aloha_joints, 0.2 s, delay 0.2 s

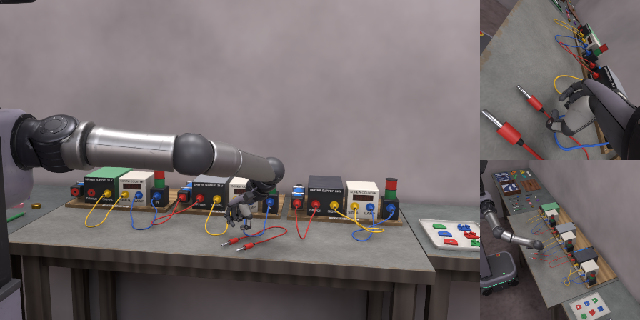R joints 122 93 41 67 134 73 87, 371 -498 31, 0 1 -100, 55 83 1, 12, tips 14 22 90, 14 57 92, 5 36 62, -9 34 56. Torso joints 709. Base. Camera -897 -689 469, 97 14 -19, 15 -99 1
[2.126, 1.619, 0.724, 1.177, 2.341, 1.269, 1.515, 0.14, 0.014, 0.022, 0.090, 0.014, 0.057, 0.092, 0.005, 0.036, 0.062, -0.009, 0.034, 0.056, 0.709, 0.000, 0.000, 0.000]

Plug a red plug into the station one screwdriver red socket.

[2.112, 1.623, 0.702, 1.175, 2.358, 1.245, 1.482, 0.15, 0.014, 0.022, 0.090, 0.014, 0.056, 0.092, 0.005, 0.036, 0.062, -0.009, 0.034, 0.056, 0.709, 0.000, 0.000, 0.000]
